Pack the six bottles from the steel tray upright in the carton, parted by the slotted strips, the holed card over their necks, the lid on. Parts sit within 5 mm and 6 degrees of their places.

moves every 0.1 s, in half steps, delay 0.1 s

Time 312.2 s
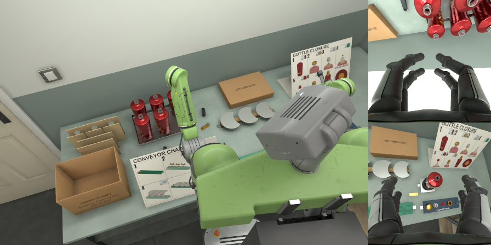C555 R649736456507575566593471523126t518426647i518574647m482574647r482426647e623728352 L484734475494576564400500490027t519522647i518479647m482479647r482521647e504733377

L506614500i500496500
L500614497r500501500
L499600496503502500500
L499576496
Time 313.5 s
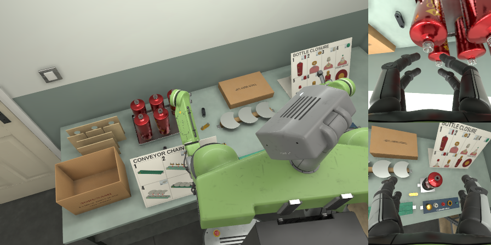C555 R648736456507575566593471523126t518426647i518574647m482574647r482426647e623728352 L485766475495576565400500492037t519527647i518473646m482473647r482527647e507748366

L506534500t500495500m500505500r500495500
L502522499t500495500i500505500m500505500r500495500
Lt500495500i500505500m500505500r500495500
Lt500495500i500505500m500505500r500495500
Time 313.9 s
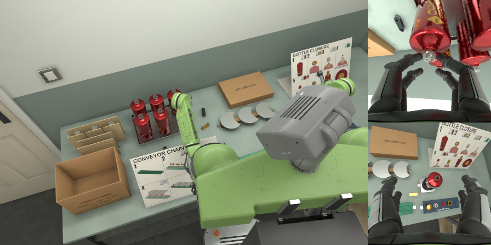C555 R649736456507575566593471523126t518426647i518574647m482574647r482426647e623728352 L486773476495576565400500492024t519520647i518479646m482479647r482521647e508749364

L500498497t500499500i500505500m500505500r500495500
Li500499500m500505500r500495500
Li500499500m500505500r500495500
Lm500505500r500495500
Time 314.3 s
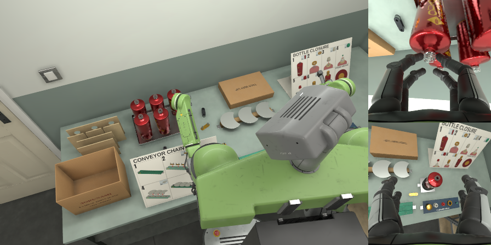C555 R649736456507575566593471523126t518426647i518574647m482574647r482426647e623728352 L486773476495576565400500492023t519519647i518480647m482485647r482515647e508749364

Lm500505500r500495500
Lm500505500r500495500
Lm500505500r500495500
Lm500505500r500495500
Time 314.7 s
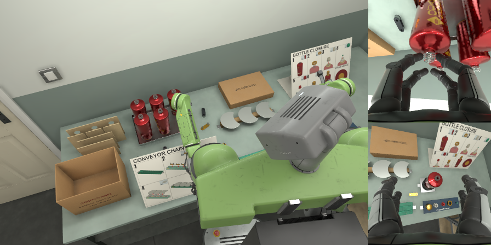C555 R648736456507575566593471523126t518426647i518574647m482574647r482426647e623728352 L485773476495576565400500492023t519519647i518480647m482491647r482509647e508749364

Lt500495498i500508497m500506497r500494497
Lt500486495i500520493m500516491r500484491
Lt500479491i500529487m500526484r500475484
Lt500478490i500530485m500527483r500473483
Li500530485
hold
L500496497
L500484497
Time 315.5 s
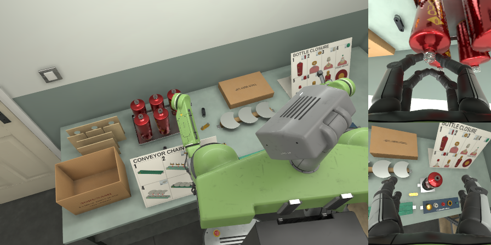C555 R648736456507575566593471523126t518426647i518574647m482574647r482426647e623728352 L485773476495576565400500492018t519516646i518482646m482495645r482505645e508749364

L500466497
L500438500500500500500
L502412499
L500388494
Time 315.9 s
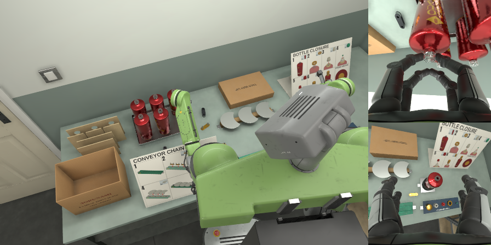C555 R648736457507575565593471523126t518426647i518574647m482574647r482426647e623729352 L485765476495576565400500492018t519516646i518482646m482495645r482505645e508748366

L498374491500498500500
L490366488500496500500
L484370482500496500500
L474370473500494500500
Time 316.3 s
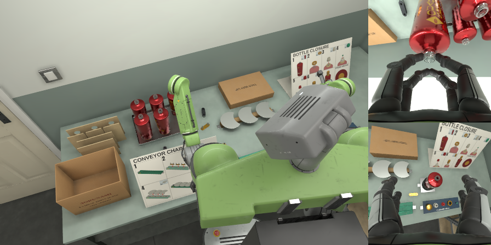C555 R649736456507575566593471523126t518426647i518574647m482574647r482426647e623728352 L484741474493576565400500490018t519516646i518482646m482495645r482505645e506739372

L463378463499490498500e475440529
L450392451499486498500
L440416440498484501500
L428444430498482501500
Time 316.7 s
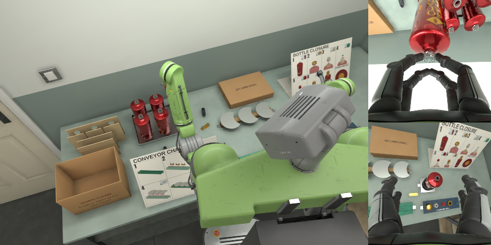C555 R648736456507575566593471523126t518426647i518574647m482574647r482426647e623729352 L475718467489576564402500482018t519516646i518482646m482495645r482505645e501728377

L420466423499478498500
L412484417499476498500
L408492413498476501500
L407496411498474501500
